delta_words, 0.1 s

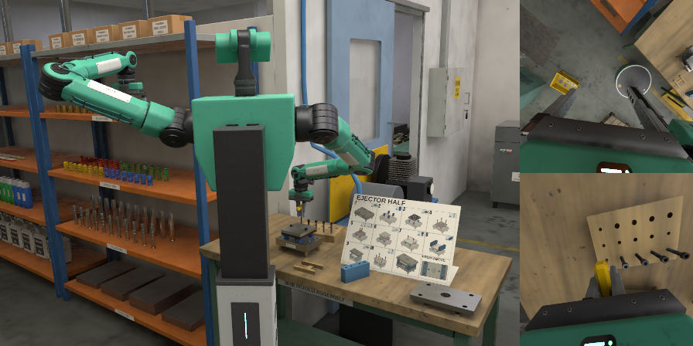R 176 664 2052, 0 100 0, 88 0 -48, 15. L -525 131 1786, 0 100 0, 100 0 -10, 110. Base. Camera 773, -1 22 98, 100 4 0

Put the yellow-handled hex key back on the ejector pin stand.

R down 5 near 1 close 15 L right 0 B500500500
